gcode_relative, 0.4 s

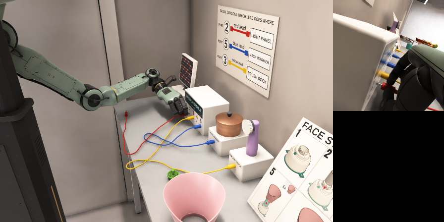R 265 -638 35, -31 -41 -85, -88 -21 42, 1, tips 22 42 128, 24 69 131, 8 55 75, -13 52 67. Base. Camera -861 -481 639, 89 -6 -45, -9 -100 -5

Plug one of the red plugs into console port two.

G91 G1 X2.7 Y-11.7 Z0.5 A0.0 B0.0 C0.0 S0.1
M100 (thumb) 1.4 6.5 -4.7
M100 (index) 1.6 -6.4 -5.4
